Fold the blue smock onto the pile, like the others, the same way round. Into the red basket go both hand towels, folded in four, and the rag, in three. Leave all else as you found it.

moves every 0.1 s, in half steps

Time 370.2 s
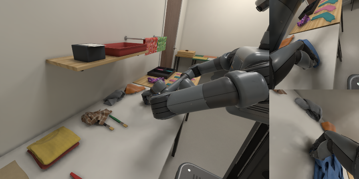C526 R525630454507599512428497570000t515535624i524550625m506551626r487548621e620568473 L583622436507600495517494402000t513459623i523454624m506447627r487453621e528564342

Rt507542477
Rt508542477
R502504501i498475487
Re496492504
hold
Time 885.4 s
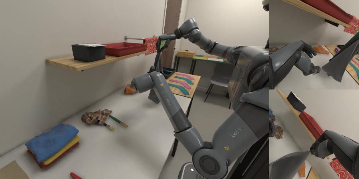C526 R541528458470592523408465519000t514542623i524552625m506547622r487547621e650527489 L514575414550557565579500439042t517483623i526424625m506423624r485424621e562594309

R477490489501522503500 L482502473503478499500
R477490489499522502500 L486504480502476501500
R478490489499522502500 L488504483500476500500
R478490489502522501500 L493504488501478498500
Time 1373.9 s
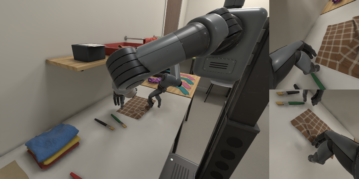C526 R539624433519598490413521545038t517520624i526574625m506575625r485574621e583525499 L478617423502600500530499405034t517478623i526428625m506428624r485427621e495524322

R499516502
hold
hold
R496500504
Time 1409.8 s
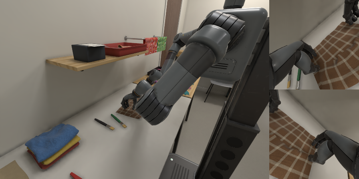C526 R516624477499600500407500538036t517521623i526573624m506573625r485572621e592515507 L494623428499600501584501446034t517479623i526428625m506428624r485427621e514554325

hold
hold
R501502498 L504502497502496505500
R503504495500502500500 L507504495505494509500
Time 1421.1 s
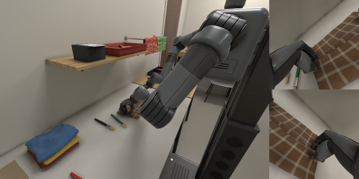C526 R516630475501600499409501541018t516527624i525561625m506562625r486559621e591521505 L489630422499600500588501452018t516474624i525441625m506439625r486438621e517556324

Rt501503499i499494500m500495500r501494500 Lt500494500i499506500m500505500r500505500
R498510504i499493499m500495500r501494499 Lt501494500i500505500m500505500r500505500
Ri499493500m500495500r501494499 Lt501494500i500505500m500505500r500505500
Ri499494500m500495500r501494500 Lt501494500i499506499m500505500r500505500
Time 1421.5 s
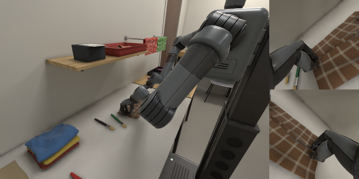C526 R516630475500600499409501541008t517530623i524554625m506555625r487552621e591521505 L490630422499600500588501452007t516469624i524448625m506445625r487444621e517556324

R502510501i499494499m500495500 Lt500494500m500506500r500505500
Rm500495500 Lt500493500m500506500r500505500
Rm500495500 Lt501496499i500502499m500501499r500505500
R501510503t501516496i499491497m500497498 Lt502480494i499511496m500505497
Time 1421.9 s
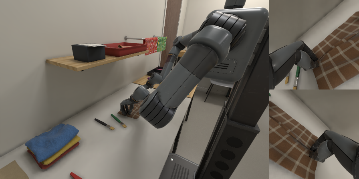C526 R516630475500600499409501541003t517530623i524549625m506549625r487548621e591521505 L489630422499600500588501452001t516467625i524450625m506449625r487450621e517556324

Rt503531488i499482491m500493495 Lt505465484i498520490m500510494
Rt506542479i498476487m500490493 Lt507456476i498526486m500514493
R501510503 Li498526486r500501500
hold
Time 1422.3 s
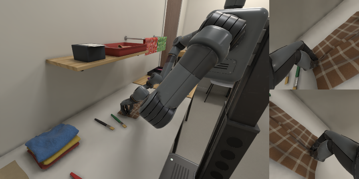C526 R516630475500600499409501541000t517534623i524549625m506550624r487548621e591521505 L489630423499600500588501452000t516464624i524450625m506450625r487452621e517556324

Rt506539480i498474486m500488494
hold
Rt506539479m500487493
R501506503t505537482i498477488m500488494 L499506497t506461480i498524487m500512493
R501500503t505534485i498479489m500489495 L499500497t506464483i498522489m500511494
R501492503t504532486i498480490 L499492497t505466485i498521490m500510495
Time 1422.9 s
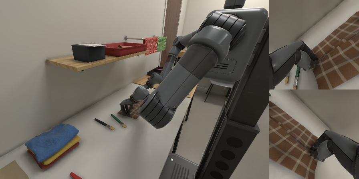C526 R516630475500600499409501541000t517534623i524550625m506550625r487548621e592521505 L489630422499600500588501452000t516464624i524450625m506450625r487453621e517556324

R499480502t504530487m500490495 L498480499t505468486i498520491
R500470500t504529488i498481491 L500472500t505469486m500509495
R502468501502500501500t503528488 L502470501499500497500i498519491m500510495
R500468500t503528489 L500470500t505469487
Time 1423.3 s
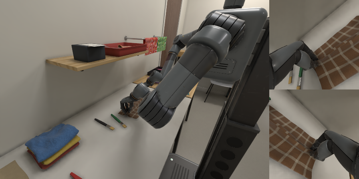C526 R516625475500600499409500541000t517535623i524550625m506550625r487548621e593517506 L489625422500600500588500452000t516464624i524450625m506450625r487453621e516554322

R500468500t503527489i498482492e501472507 L499470502500500500500i499518492m500509495
R503470499m500490495 L502472501t504470487
R505470498 L506472501500502500500
R509470500500502500500 L507470499
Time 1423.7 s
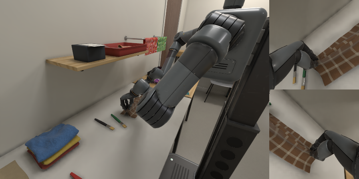C526 R517618475500600500409500541000t517534623i524550625m506550625r487548621e594512508 L490619422500600500588500452000t516464624i524450625m506451625r487453621e515553321

R512470499 L509470500e491488496
R514472498 L509472500
R514474498500502500500 L509474500500502500500
R513474500 L510474498t505471488
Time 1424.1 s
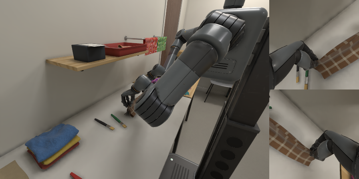C526 R520612475500600500410500543000t517534623i524550625m506550626r487548621e597508510 L492613423500600500587500451000t516464624i524450625m506451625r487453621e514551320

R514472498 L510472498500502500500
R514472498500502500500e511476505 L512472499
R515474496 L512474499498502499500
R514474498500502500500 L512474499
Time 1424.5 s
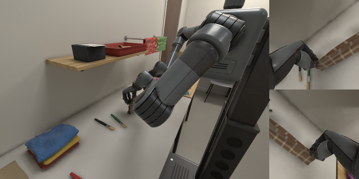C526 R523606474499600500410500544000t517534623i524550625m506550626r487548621e600504511 L494607422500600500586500450000t516464624i524450625m506451625r487453621e513550319

R517474497 L512474499500502500500
R517472497500502500500 L513474500500504500500
R519474498 L513474500
R517478497500502500500 L513476500e494492499
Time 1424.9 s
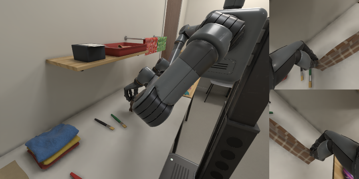C526 R526600473499600500411499545000t517534623i524550625m506550626r487548621e604500512 L497601422500600500586500448000t516464624i524450625m506451625r487453621e512549318

R513484497 L512482499500502500500
R507488499 L507488499
hold
hold
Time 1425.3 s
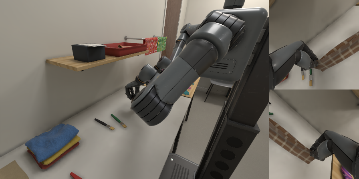C526 R528598473499600500411499546000t517534623i524550625m506550626r487548621e606498512 L499598422500600500585500447000t516464624i524450625m506451625r487453621e512548318

hold
hold
hold
hold
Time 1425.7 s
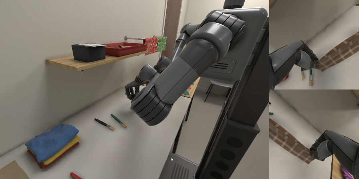C526 R528598473499600500411500546000t517534623i524550625m506550626r487548621e606498512 L499598422500600500585500447000t516464624i524450625m506451625r487453621e512548318

hold
hold
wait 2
R506492501500502500500 L504492502
R510484503 L507484504
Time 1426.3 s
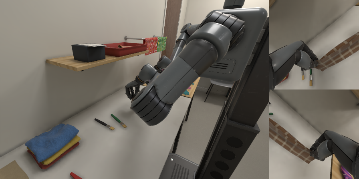C526 R529597473499600500411500546000t517534623i524550625m506550626r487548621e607498512 L499597422500600500585500447000t516464624i524450625m506451625r487453621e512548318

R516476503500502500500 L513474506500502500500
R520470505 L517468511
R522466504500502500500 L519466512500502500500
R522466506e531472500 L519466512500502500500
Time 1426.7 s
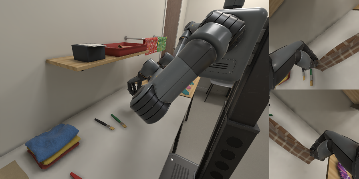C526 R533590474499600500412499547000t517534623i524550625m506550626r487548621e613494513 L503591424500600500584500446000t516464624i524450625m506451625r487453621e511548320

R522466506500502500500e530472497 L518466509500504500500
R520466505498504499500 L516466508
R518472504 L514472507
R513480502 L511478505
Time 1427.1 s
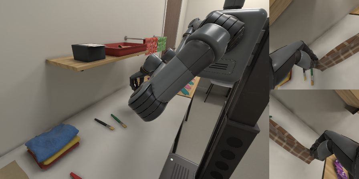C526 R537584475499600499413500549000t517534623i524550625m506550626r487548621e620489512 L506584426500600500583500445000t516464624i524450625m506451625r487453621e509549323

R506490501 L505490503e495494506
hold
R500500500
hold
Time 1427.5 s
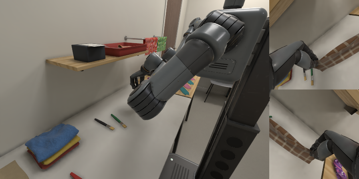C526 R538583476500600499413500549000t517534623i524550625m506550626r487548621e621488512 L506583426500600500583500445000t516464624i524450625m506451625r487453621e509548324

hold
L502498501
R500492500e497494501 L500492500e500492500
R500480500e497482501 L500480500e500480500
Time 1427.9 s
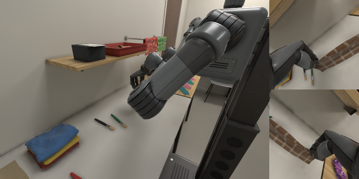C526 R538582476500600499413500549000t517534623i524550625m506550626r487548621e621488512 L506582426500600500583500445000t516464624i524450625m506451625r487453621e509547324

R500468500e497468501 L500470500e500468500
R500460500e498460499 L500460500e500460500
R500450500e503454499 L500448500e497456501
R500446500e504454500 L501446498e497456501
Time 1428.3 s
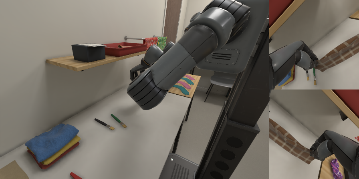C526 R538572476500600499413500549000t517534623i524550625m506550626r487548621e622479512 L506572426500600500583500445000t516464624i524450625m506451625r487453621e508539324

R500452500e500456500 L500454500e500458500
R500456500e498456499 L500456500e500456500
R500458500e498458499 L500456500e500456500
R500456500e500458500 L500456500e500456500
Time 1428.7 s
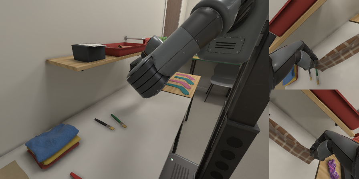C526 R538562476500600499413500549000t517534623i524550625m506550626r487548621e622469512 L506563426500600500583500445000t516464624i524450625m506451625r487453621e508530324

R500458500e497458501 L500458500e500458500
R500458500e497458501 L500458500e500458500
R500458500e500458500 L500458500e500458500
R500458500e498460499 L500460500e500458500
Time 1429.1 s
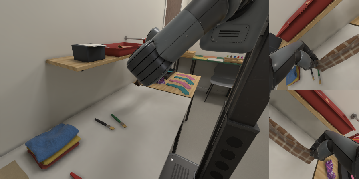C526 R538553476500600499413500549000t517534623i524550625m506550626r487548621e622460512 L506553426500600500583500445000t516464624i524450625m506451625r487453621e508521324

R501458498e500460500 L500458500e500458500
R501458498e498458499 L500458500e500458500
R502460501e498458499 L500458500e500458500
R500464500e496462500 L500464500e501458498
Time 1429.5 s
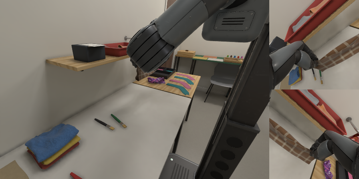C526 R538544476500600499413500549000t517534623i524550625m506550626r487548621e622451512 L506544426500600500583500445000t516464624i524450625m506451625r487453621e508511324

R500474500e493468501 L500474500e502464496
R500488500 L501488498e502480496
hold
hold
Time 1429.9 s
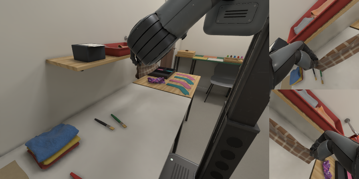C526 R538542475500600499413500549000t517534623i524550625m506550626r487548621e621447512 L506542426500600500583500445000t516464624i524450625m506451625r487453621e509507324

hold
hold
hold
hold
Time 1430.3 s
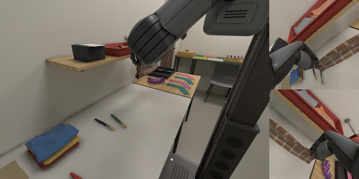C526 R538542476500600499413500549000t517534623i524550625m506550626r487548621e621447512 L506542426500600500583500445000t516464624i524450625m506451625r487453621e509507324

R500498500
Re509514500
Re520528501
Re524534501
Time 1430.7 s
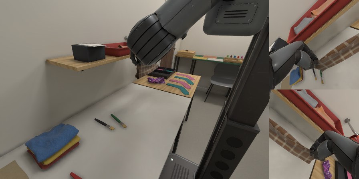C526 R538542475500600499413500549000t517534623i524550625m506550626r487548621e623450512 L506542426500600500583500445000t516464624i524450625m506451625r487453621e509507324

R502500501502500501500e524536501
Re524534501
R500500500e522534500
Re521536499
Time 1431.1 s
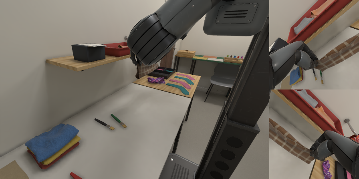C526 R538542476499600500413500549000t517534623i524550625m506550626r487548621e628457512 L506542426500600500583500445000t516464624i524450625m506451625r487453621e509507324

Re520536496
Re521538495
R500498500e521540493
Re520538492
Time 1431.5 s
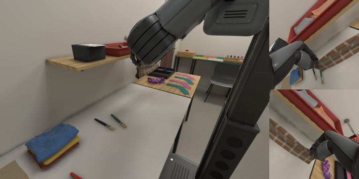C526 R538542475499600499413500549000t517534623i524550625m506550626r487548621e633465511 L506542426500600500583500445000t516464624i524450625m506451625r487453621e509507324

Re521542490
Re524548487 L500500500
Re523550485
R500498500e519544485 L500498500
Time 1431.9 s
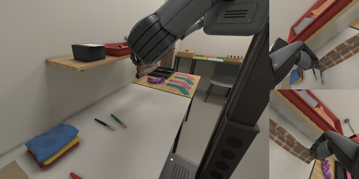C526 R538542475499600499413500549000t517534623i524550625m506550626r487548621e637475508 L506542426500600500583500445000t516464624i524450625m506451625r487453621e509507324

R501492503e516524490 L501492503
R500484504e507508495 L502482505
R497472505e515536483 L500470509
R496462507503500499500e531606451 L499464511499502502500
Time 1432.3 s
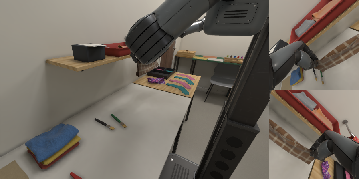C526 R537537476499600500413500549000t517534623i524550625m506550626r487548621e641481506 L506538428500600500583500445000t516464624i524450625m506451625r487453621e508506326

R500460513e530646421 L498460513
R501460516e511640410 L501460512
R498460513503502499500e487616413 L497458510
R496460509e467590426 L494460508
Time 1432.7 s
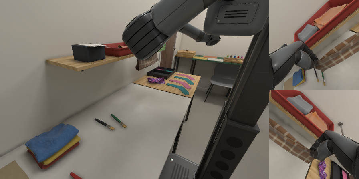C526 R537529479500600500413500549000t517534623i524550625m506550626r487548621e644509488 L506529430499600500583500444000t516464624i524450625m506451625r487453621e505505330

R492460507e458566446 L492462507
R490460506e455544464 L490460506
R490460506e453526481 L490460506
R491460505500502500500e457514497 L492460507
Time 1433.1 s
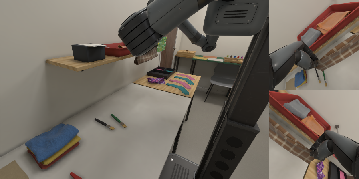C526 R535520481500600501413500549000t517534623i524550625m506550626r487548621e635519480 L504521431500600499583500444000t516464624i524450625m506451625r487453621e503503334

R491460505e459502506 L490460506
R488460505 L490460506
R488460507 L490460506
R488460507 L490462506
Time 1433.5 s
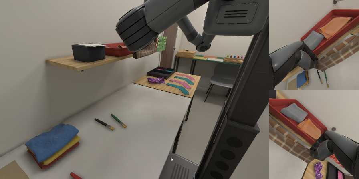C526 R533511482500600501413500550000t517534623i524550625m506550626r487548621e626519482 L502512433499600499583500444000t516464624i524450625m506451625r487453621e500501338

R488462507e467482526 L488462507
R488462507e470480530 L488460507
R489462508 L488460507
R488462510 L488462510
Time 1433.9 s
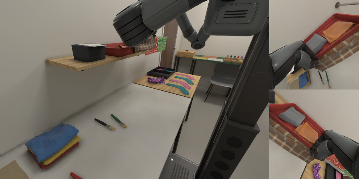C526 R531503484500600501413500550000t517534623i524550625m506550626r487548621e619516487 L499504434499600499583500444000t516464624i524450625m506451625r487453621e498498342

R484462510 L486462511
R482464509 L482464509
R479468512 L479468512
R475472514 L477472515e483468507
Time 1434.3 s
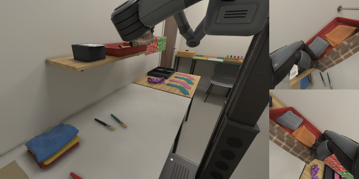C526 R526496486500600501413500550000t517534623i524550625m506550626r487548621e611512490 L496496437500600499583500444000t516464624i524450625m506451625r487453621e496495347

R471476517 L471476519e477454502
R470482521e479474521 L469482518502500501500e478452496
R467490522e494466530 L468490520e482458496
R467496522e500462531 L467496522e488470501
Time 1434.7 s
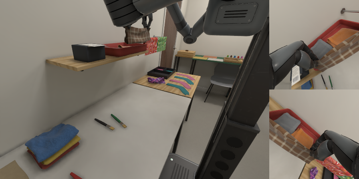C526 R519493490500600501413500550000t517534623i524550625m506550626r487548621e606507494 L489493441499600500583501444000t516464624i524450625m506451625r487453621e492485346

R467502522e502466528 L467502522
R467504522e496476518 L467504522
R473506518 L473504518
R481504511 L481504511
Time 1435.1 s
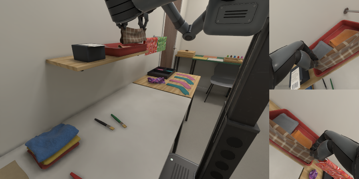C526 R513494495500600500413500550000t517534623i524550625m506550626r487548621e605501498 L482494446499600500583500444000t516464624i524450625m506451625r487453621e491483348

R491504505 L491504505
hold
hold
L503498499
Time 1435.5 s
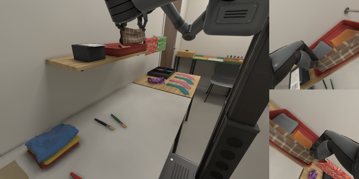C526 R513494495500600500413500550000t517534623i524550625m506550626r487548621e605501498 L482494446499600500583501444000t516464624i524450625m506451625r487453621e491483349

hold
hold
hold
hold
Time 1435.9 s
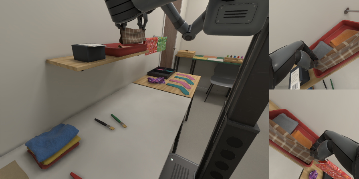C526 R512494495500600500413500550000t517534623i524550625m506550626r487548621e605501498 L482494446499600500583501444000t516464624i524450625m506451625r487453621e491483349

R500504500 L498504499
R499510502 L497510501
R496516503 L495516502
R494520504 L492520503
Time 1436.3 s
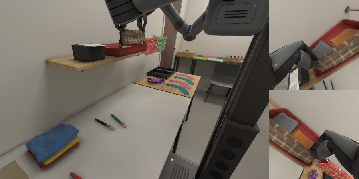C526 R512496495500600500413500550000t517534623i524550625m506550626r487548621e605502498 L481497446499600500583501444000t516464624i524450625m506451625r487453621e491483348

R490520506 L489522504
R488520507 L488520505
R487518509499500497500 L488516507499500497500
R486514511 L484514510
